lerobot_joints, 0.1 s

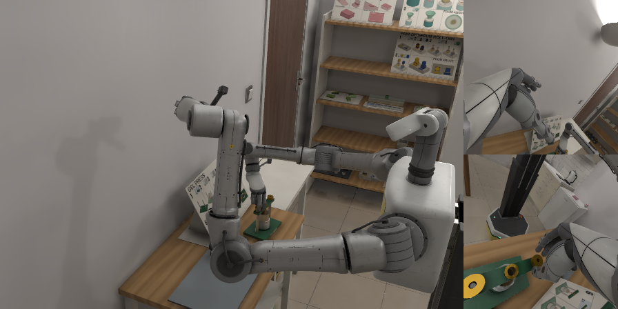R joints 53 46 -39 53 98 -104 -112, 645 -404 160, 0 0 -100, -57 82 0, 33, tips 15 26 134, 26 75 135, 6 75 135, -11 44 71. L joints 71 35 3 105 74 -87 74, 650 108 768, -4 -89 -45, -98 13 -16, 104, tips 9 10 133, 25 -112 135, 7 -113 135, -11 -113 131. Torso joints 856. Base. Camera 102 1242 1252, 34 -83 -44, -92 -39 3
{"right_j1.pos": 53.1, "right_j2.pos": 46.2, "right_j3.pos": -39.5, "right_j4.pos": 53.1, "right_j5.pos": 98.2, "right_j6.pos": -104.3, "right_j7.pos": -112.1, "right_grip.pos": 31, "right_thumb_x.pos": 14.6, "right_thumb_y.pos": 26.4, "right_thumb_z.pos": 134.0, "right_index_x.pos": 25.9, "right_index_y.pos": 75.2, "right_index_z.pos": 135.4, "right_middle_x.pos": 6.4, "right_middle_y.pos": 75.2, "right_middle_z.pos": 135.3, "right_ring_x.pos": -10.8, "right_ring_y.pos": 43.6, "right_ring_z.pos": 71.0, "left_j1.pos": 71.1, "left_j2.pos": 35.3, "left_j3.pos": 2.9, "left_j4.pos": 105.2, "left_j5.pos": 74.4, "left_j6.pos": -87.4, "left_j7.pos": 73.5, "left_grip.pos": 100, "left_thumb_x.pos": 8.8, "left_thumb_y.pos": 9.9, "left_thumb_z.pos": 133.1, "left_index_x.pos": 24.9, "left_index_y.pos": -112.5, "left_index_z.pos": 134.8, "left_middle_x.pos": 6.5, "left_middle_y.pos": -112.6, "left_middle_z.pos": 135.3, "left_ring_x.pos": -11.4, "left_ring_y.pos": -113.3, "left_ring_z.pos": 131.3, "t1.pos": 856.1, "forward.pos": 0.0, "left.pos": 0.0, "turn_left.pos": 0.0}

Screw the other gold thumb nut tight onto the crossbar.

{"right_j1.pos": 53.2, "right_j2.pos": 45.9, "right_j3.pos": -39.6, "right_j4.pos": 52.7, "right_j5.pos": 98.0, "right_j6.pos": -104.3, "right_j7.pos": -112.2, "right_grip.pos": 29, "right_thumb_x.pos": 14.6, "right_thumb_y.pos": 28.4, "right_thumb_z.pos": 134.0, "right_index_x.pos": 25.9, "right_index_y.pos": 72.2, "right_index_z.pos": 135.5, "right_middle_x.pos": 6.4, "right_middle_y.pos": 72.2, "right_middle_z.pos": 135.3, "right_ring_x.pos": -10.8, "right_ring_y.pos": 43.6, "right_ring_z.pos": 71.1, "left_j1.pos": 71.1, "left_j2.pos": 35.3, "left_j3.pos": 2.9, "left_j4.pos": 105.1, "left_j5.pos": 74.4, "left_j6.pos": -87.3, "left_j7.pos": 73.5, "left_grip.pos": 100, "left_thumb_x.pos": 8.8, "left_thumb_y.pos": 9.9, "left_thumb_z.pos": 133.1, "left_index_x.pos": 24.9, "left_index_y.pos": -112.5, "left_index_z.pos": 134.8, "left_middle_x.pos": 6.5, "left_middle_y.pos": -112.5, "left_middle_z.pos": 135.3, "left_ring_x.pos": -11.4, "left_ring_y.pos": -113.3, "left_ring_z.pos": 131.3, "t1.pos": 856.1, "forward.pos": 0.0, "left.pos": 0.0, "turn_left.pos": 0.0}
